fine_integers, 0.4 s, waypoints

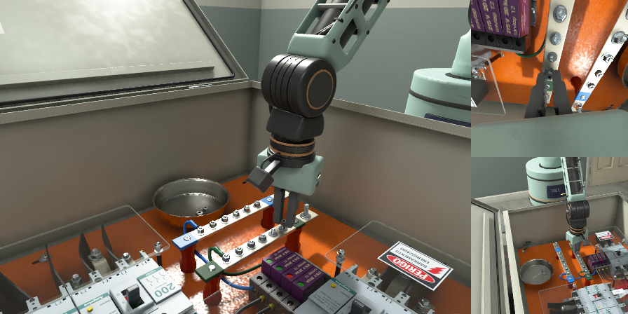R 693 -60 696, 0 0 -100, 35 -94 0, 9. Camera 1042 218 1005, -61 -69 -39, -76 65 2
69317,-5975,69571,30878,5550,31,925

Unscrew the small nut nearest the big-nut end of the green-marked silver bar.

69389,-5853,69715,23776,20617,-9,648
